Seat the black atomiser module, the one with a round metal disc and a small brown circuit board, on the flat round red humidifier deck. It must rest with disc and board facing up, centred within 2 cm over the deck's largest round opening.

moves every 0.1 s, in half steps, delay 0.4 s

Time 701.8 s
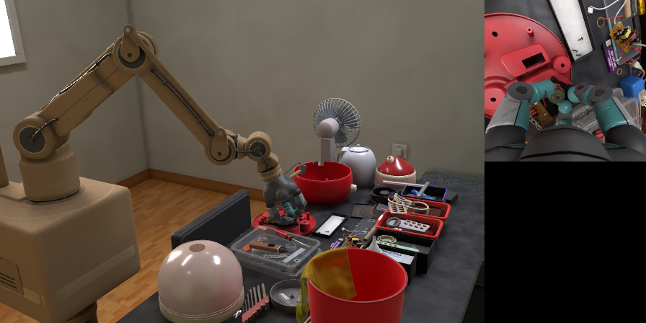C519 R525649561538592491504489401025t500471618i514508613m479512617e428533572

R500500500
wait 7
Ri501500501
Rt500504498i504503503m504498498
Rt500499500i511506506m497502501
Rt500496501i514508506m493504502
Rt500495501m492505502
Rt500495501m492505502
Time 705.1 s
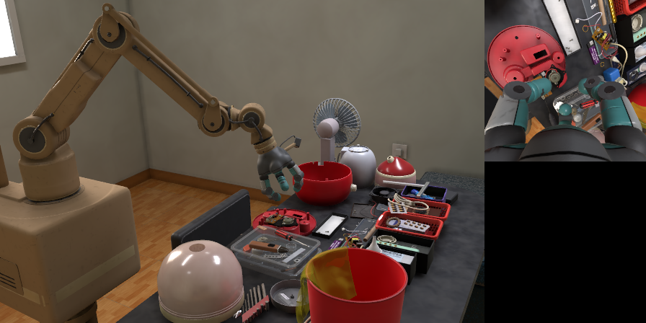C519 R521625562538592491504489401047t500467620i528516619m470517620e413516573

hold
R500498500
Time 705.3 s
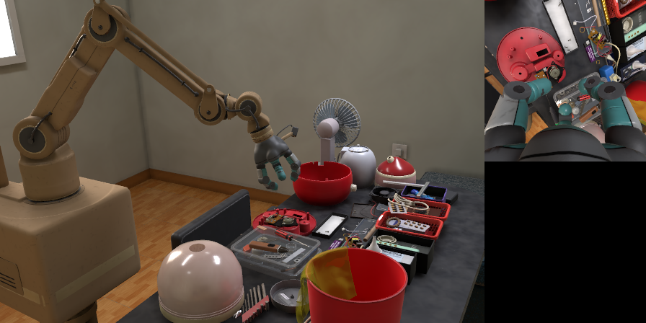C519 R519617563538592491504489401046t500467620i528516619m470517620e410513574

hold
hold
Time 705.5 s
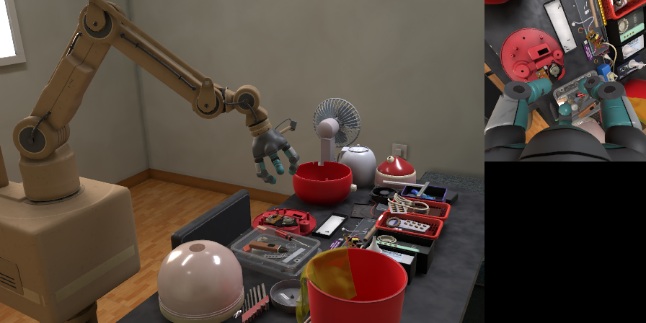C519 R519616563538592491504489401046t500467620i528516619m470517620e409512574

hold
R500500500
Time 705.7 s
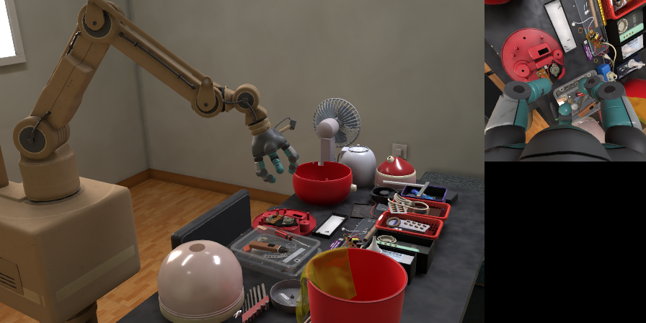C519 R519616563538592491504489401046t500467620i528516619m470517620e409512574

hold
hold
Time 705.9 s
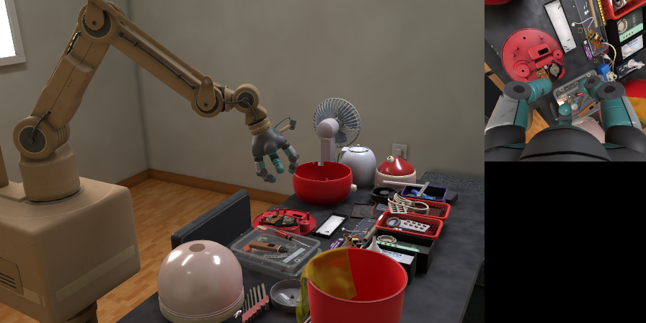C519 R519616563538592491504489401046t500467620i528516619m470517620e409512574

hold
hold
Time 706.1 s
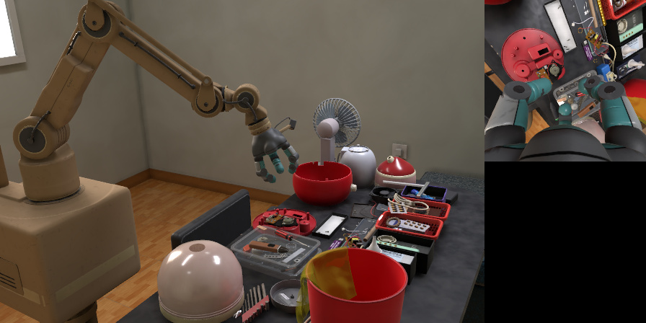C519 R519616563538592491504489401046t500467620i528516619m470517620e409512574

hold
hold
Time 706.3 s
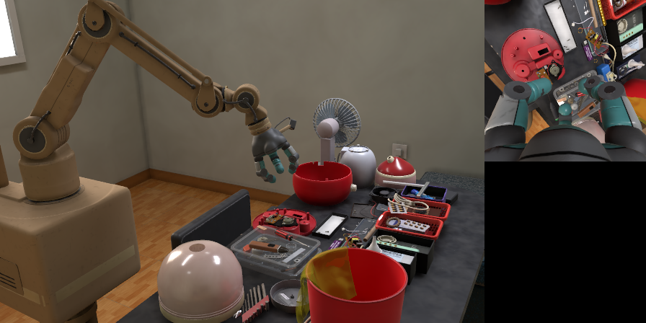C519 R519616563538592491504489401046t500467620i528516619m470517620e409512574

done
